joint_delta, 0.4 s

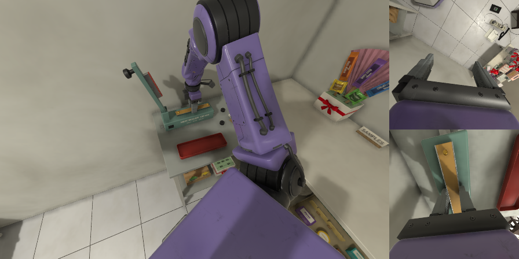R joints 142 6 -25 99 29 -53 -86, 487 -425 76, 0 0 -100, -92 40 0, 28. L joints 158 -14 -40 93 53 -95 -12, 459 401 302, 0 0 -100, 0 100 0, 94. Torso joints 673. Head -45 52. Camera 103 -53 581, 43 -43 -79, -71 -71 0

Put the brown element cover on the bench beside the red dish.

R530491494501501465517492 L500500500500500500499500 E501500
